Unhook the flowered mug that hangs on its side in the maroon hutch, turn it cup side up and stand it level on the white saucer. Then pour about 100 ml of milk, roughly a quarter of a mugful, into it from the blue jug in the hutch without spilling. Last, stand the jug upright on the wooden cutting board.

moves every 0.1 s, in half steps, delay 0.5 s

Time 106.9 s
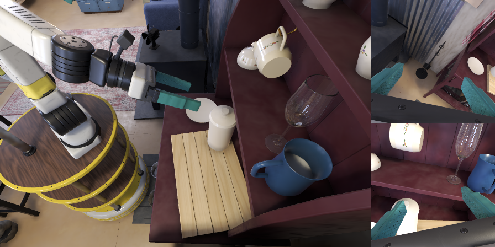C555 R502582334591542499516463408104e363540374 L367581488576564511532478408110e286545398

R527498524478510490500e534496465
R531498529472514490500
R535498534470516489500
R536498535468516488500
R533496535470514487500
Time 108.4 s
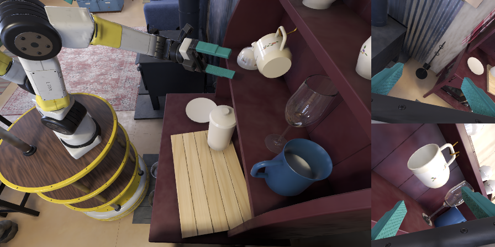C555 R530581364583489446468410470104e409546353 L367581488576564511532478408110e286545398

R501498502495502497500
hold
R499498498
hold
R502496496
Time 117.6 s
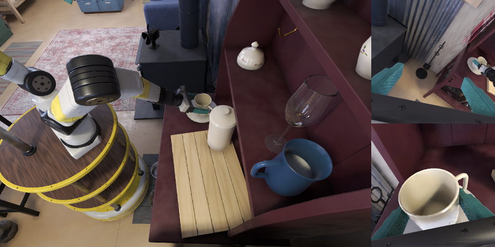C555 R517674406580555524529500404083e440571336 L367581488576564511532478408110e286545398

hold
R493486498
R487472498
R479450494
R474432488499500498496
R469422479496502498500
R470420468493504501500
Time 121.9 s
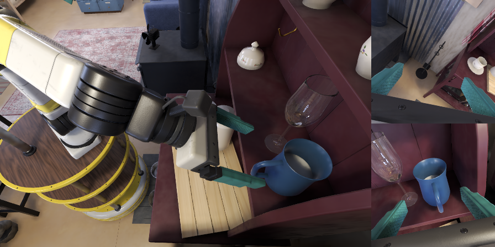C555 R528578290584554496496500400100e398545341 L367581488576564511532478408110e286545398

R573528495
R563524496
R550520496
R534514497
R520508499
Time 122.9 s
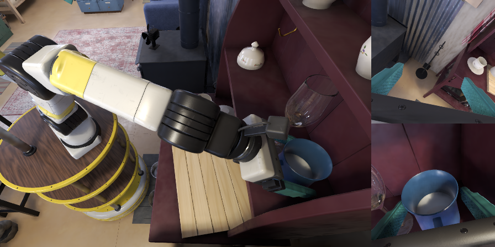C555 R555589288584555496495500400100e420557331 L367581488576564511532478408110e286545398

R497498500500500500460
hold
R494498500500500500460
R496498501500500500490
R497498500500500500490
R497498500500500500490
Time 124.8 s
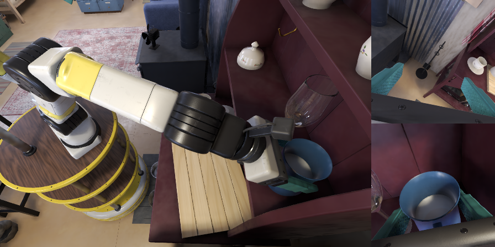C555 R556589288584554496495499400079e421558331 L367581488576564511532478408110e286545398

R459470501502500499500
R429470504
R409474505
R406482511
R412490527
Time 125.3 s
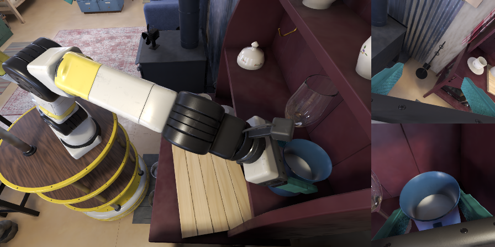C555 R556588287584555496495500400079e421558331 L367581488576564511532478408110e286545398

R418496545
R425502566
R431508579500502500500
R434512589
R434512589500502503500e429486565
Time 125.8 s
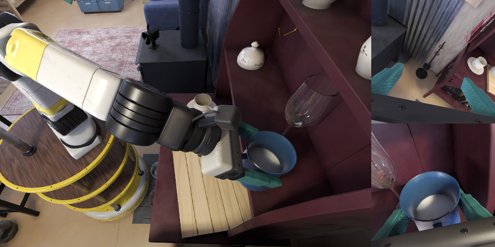C555 R536583290584554496495500400079e405548337 L367580488576564511532478408110e286545398

R437514586e435492562
R443518584e438496557
R449524584
R455532582
R464540577498500501500
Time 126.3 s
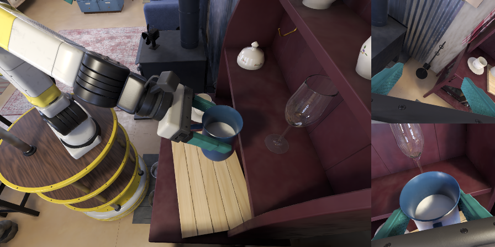C555 R517585310584554494493500400079e384540353 L367581488576564511532478408110e286545398

R469546574497498503500
R477554571497496503500
R483562568497496503500
R491572566497496503500
R497578564497496503500
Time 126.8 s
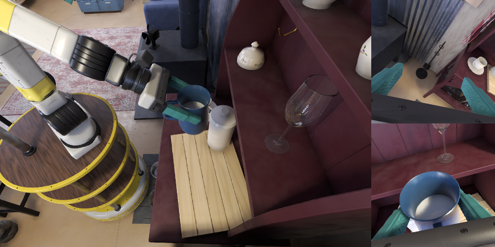C555 R503593334584554494493499400079e367539368 L367581488576564511532478408110e286545398

R503582561497496505500
R504586560497494505500
R506588559495494504500
R506588559495494504500
R506586556494494505500
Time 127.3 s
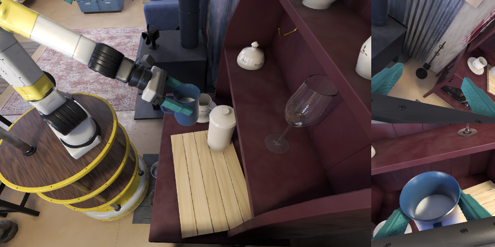C555 R499611354583556494495495400079e362539371 L367581488576564511532478408110e286545398

R506582553494496505500
R507570544490496506500
R505556536485496510500
R504538526481498511500
R503526516478498514500
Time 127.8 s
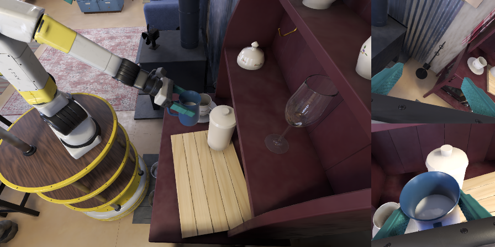C555 R501635370581559495500491400079e378539363 L367581488576564511532478408110e286545398

R504516510478500514500
R504510510476500513500
R505502512476500513500
R505496512479500513500e545522500
R505494512479500513500e543522500
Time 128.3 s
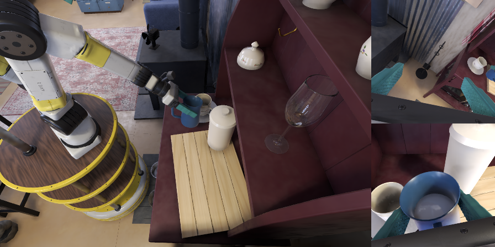C555 R504652381575564487504476403079e403544350 L367581488576564511532478408110e286545398

R505494509481500511500e539520508
R505494512484498509500
R504494507485498508500
R501494504490500504500
R500496503494500502500
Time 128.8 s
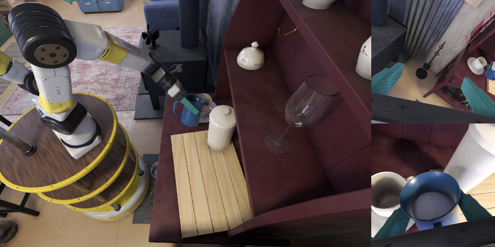C555 R505654384566570472508457410079e416550350 L367581488576564511532478408110e286545398

hold
hold
hold
hold
hold
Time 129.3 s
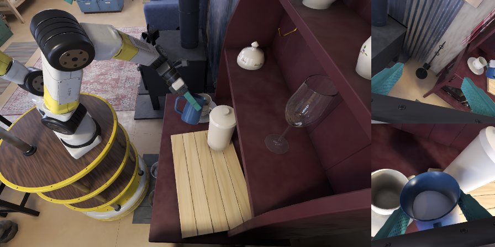C555 R507654386561570464512446417079e424554352 L367581488576564511532478408110e286545398

hold
R499496498
hold
hold
hold
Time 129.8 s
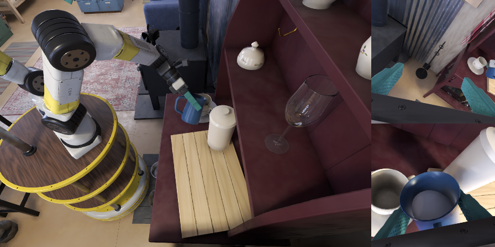C555 R507654386561570463513446417079e425555352 L367581488576564511532478408110e286545398

R498496501497500503500
R498496501493500504500
R500494503490500504500
R500494503487500506500
R501494504487500509500
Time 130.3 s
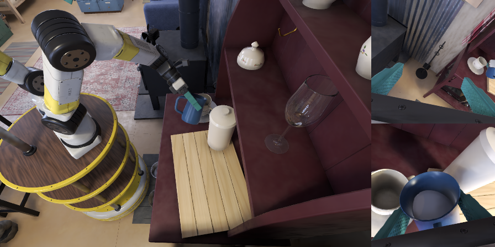C555 R507654386561570463513446417079e425555352 L367581488576564511532478408110e286545398

R502494506485500510500
R501494504484500509500
R500494503485500508500
R500494503488500505500
R498494501488500505500
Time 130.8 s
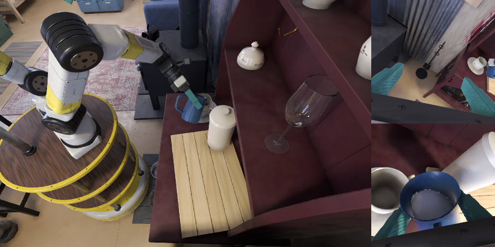C555 R507653387558570458515440422079e428556354 L367581488576564511532478408110e286545398

R497494500490500506500
R498494501491500505500
R498494501493500504500
R497494500493500504500
R499494498491500505500
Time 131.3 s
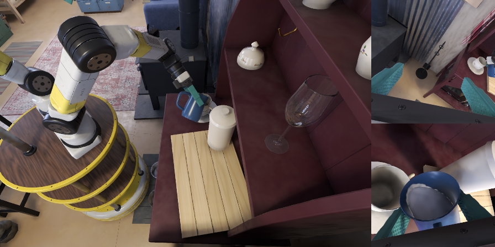C555 R508652388553568449520432430079e434560358 L367581488576564511532478408110e286545398

R499494498491500505500
R498494501491500505500
R497494500491500505500
R497496500493500504500
R499494498491500502500
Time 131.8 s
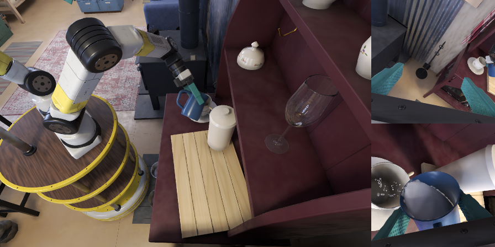C555 R508652389549566444524428435079e437563360 L367581488576564511532478408110e286545398

R499494498490500504500
R498494501491500505500
R498494501491500505500
R497494500493500504500
R499496498494500502500
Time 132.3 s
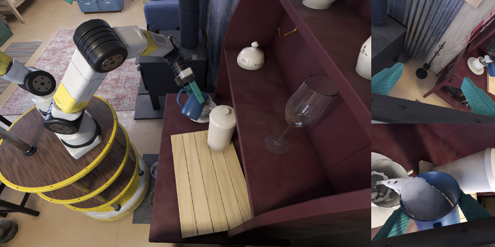C555 R508651389546564439527424441079e439565363 L367581488576564511532478408110e286545398

R499496498497500503500
hold
hold
hold
hold
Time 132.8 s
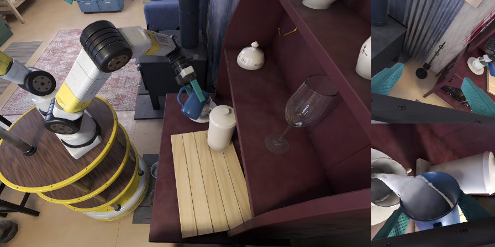C555 R509650389544561434530421446079e441567366 L367581488576564511532478408110e286545398

R497498500502500499500
R496500498505500496500
R497502497513500491500e492490478
R497502497521500487500
R496504495525500486500
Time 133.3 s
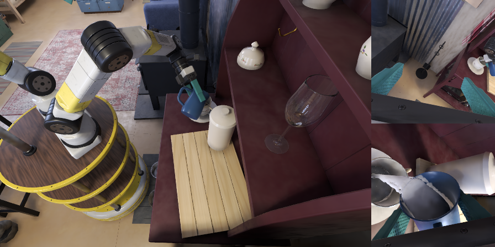C555 R509650389543561434530421447079e441567366 L367581488576564511532478408110e286545398

R495504497527500485500
R495504494527500485500
R493504492527500485500
R492502488527500485500
R490502485528500483500
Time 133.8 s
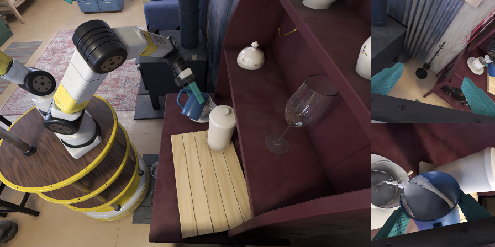C555 R509652389549565442524426437079e439565362 L367581488576564511532478408110e286545398

R488502484530500482500
R487502482530500482500
R487502479531500484500e450476480
R487502479531500484500
R489500481530500482500
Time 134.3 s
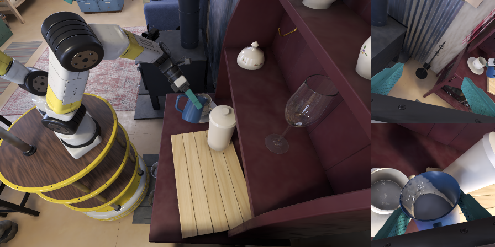C555 R507654387560570461514443419079e428557354 L367581488576564511532478408110e286545398

R490500485530500482500
R490500485530500482500
R491500487530500482500
R492500491527500485500
R493500492522500489500
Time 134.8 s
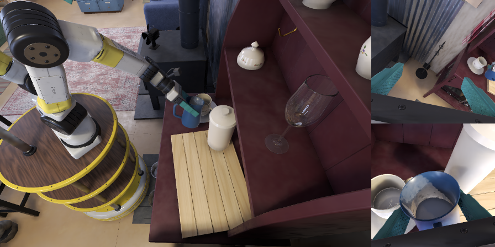C555 R505655382572567482506468405079e413549349 L367581488576564511532478408110e286545398

R495498494515500492500
R496496495509500495500
R497496500
hold
hold
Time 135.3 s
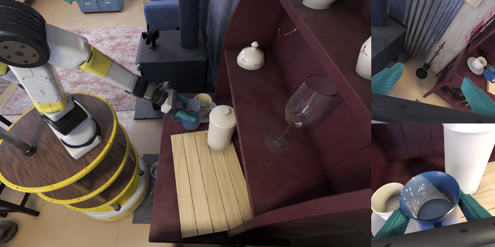C555 R503656379582557499503494400079e407546346 L367581488576564511532478408110e286545398

hold
R496494483500506500500
R491490463500512500500
R486484435500518497500
R483480411500524497500
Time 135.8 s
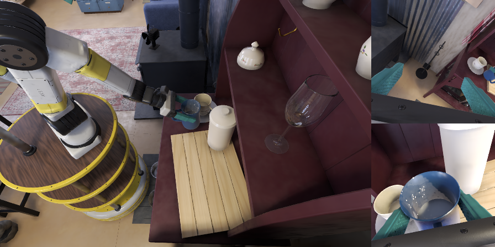C555 R502656379584555502503500400079e407547344 L367581488576564511532478408110e286545398

R483478395500530500500
R485478391500532500500
R489484390500532500500
R493490392500530500500
R510494396500530500500
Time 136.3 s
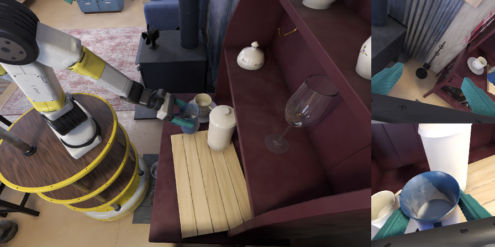C555 R500654368584554494492500400079e402545346 L367581488576564511532478408110e286545398

R528496398500530500500
R542500399500528500500
R548500403499526498500e550528435
R549504407499526498500e551532434
R544510417500524500500
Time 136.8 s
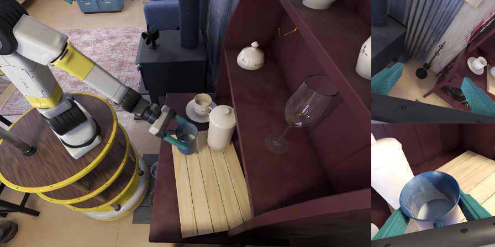C555 R498650339578555470464500407079e394542352 L367581488576564511532478408110e286545398

R529526448502516499500
R513538475
R503538492499502498500
R500530500
R498520504
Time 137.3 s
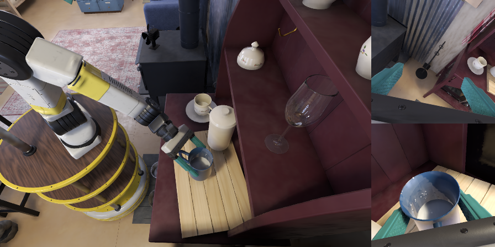C555 R510651312568555451441500419079e405548337 L367581488576564511532478408110e286545398

R496510501
R497502500
R497502500500500500523
hold
hold
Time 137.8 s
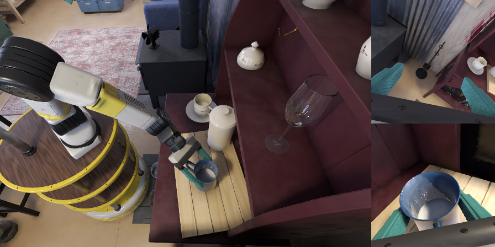C555 R514661307565554447437500423079e415556328 L367581488576564511532478408110e286545398

hold
hold
hold
R499498498
hold
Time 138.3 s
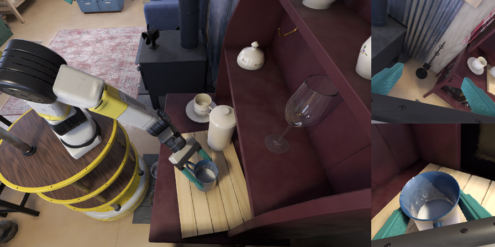C555 R514662307565554447437499422081e416557327 L367581488576564511532478408110e286545398

hold
hold
R493492504
R487484509
R476472515
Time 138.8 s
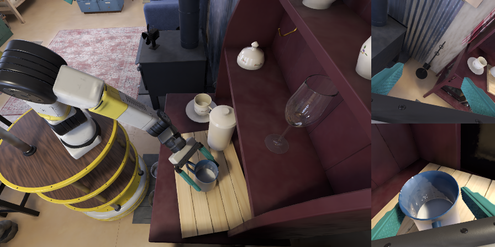C555 R514662307565554447437500422102e416557327 L367581488576564511532478408110e286545398

R469462522
R463454527
R460450530
R455444534
R452438536
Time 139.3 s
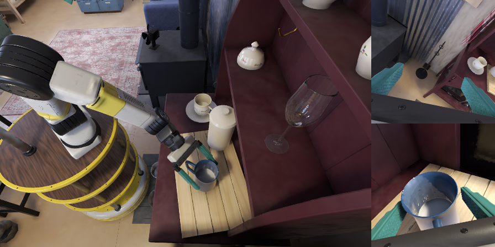C555 R512660308565554447437500422102e415555328 L367581488576564511532478408110e286545398

R452438536
R455442534
R466456525
R478474514e461494547
R490488504
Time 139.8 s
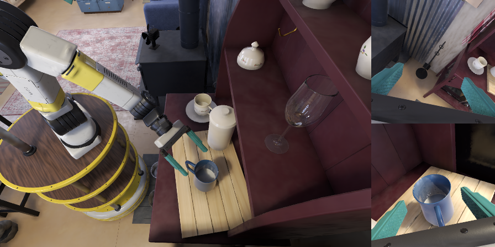C555 R501646317565554447437500422102e401545343 L367581488576564511532478408110e286545398

hold
R499500498
hold
hold
hold
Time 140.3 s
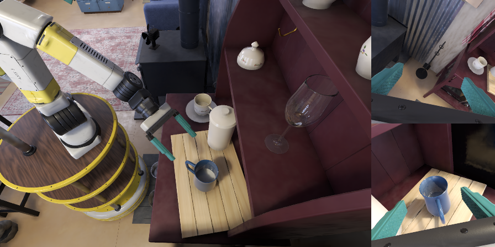C555 R492634324565554447437500422102e383539363 L367581488576564511532478408110e286545398

hold
R499500496
hold
hold
hold
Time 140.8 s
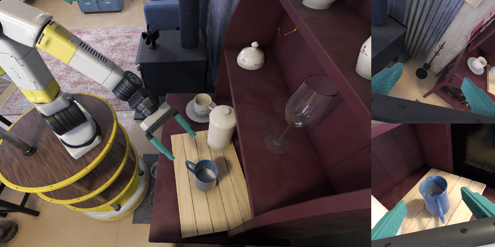C555 R492634324565554447437500422102e382539364 L367581488576564511532478408110e286545398

hold
hold
hold
hold
hold
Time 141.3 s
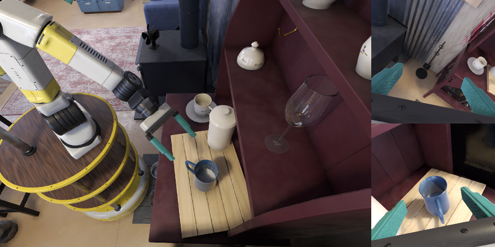C555 R492634324565554447437500422102e382539364 L367581488576564511532478408110e286545398

hold
hold
hold
hold
hold
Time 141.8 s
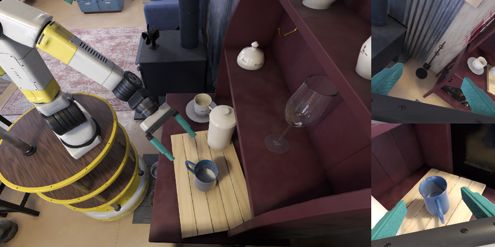C555 R492634324565554447437500422102e382539364 L367581488576564511532478408110e286545398

hold
hold
hold
hold
hold
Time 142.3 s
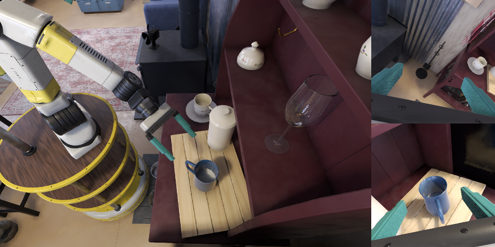C555 R492634324565554447437500422102e382539364 L367581488576564511532478408110e286545398

hold
hold
hold
hold
hold
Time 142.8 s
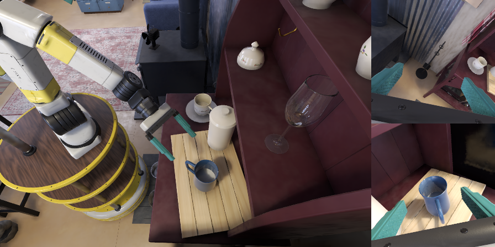C555 R492634324565554447437500422102e382539364 L367581488576564511532478408110e286545398

done
